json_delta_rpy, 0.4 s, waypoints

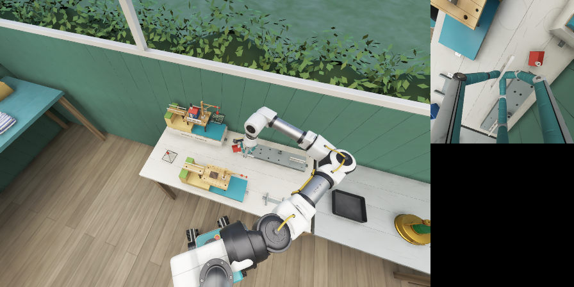R 442 -346 188, -1 0 -100, 80 -60 0, 2, tips 0 -10 199, 5 4 199, -4 4 199. Base. Camera 55 -33 1101, 48 -15 -86, -31 -95 -1

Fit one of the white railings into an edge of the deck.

{"arm": {"position": {"x": 32.2, "y": 164.6, "z": 25.8}, "rotation": {"roll": 0.5, "pitch": -0.1, "yaw": 0.5}, "grip": 0.00, "thumb": {"thumb_x": 0.0, "thumb_y": 10.3, "thumb_z": -3.4}, "index": {"index_x": -11.0, "index_y": -7.8, "index_z": -5.5}, "middle": {"middle_x": 11.8, "middle_y": -7.8, "middle_z": -5.7}}}
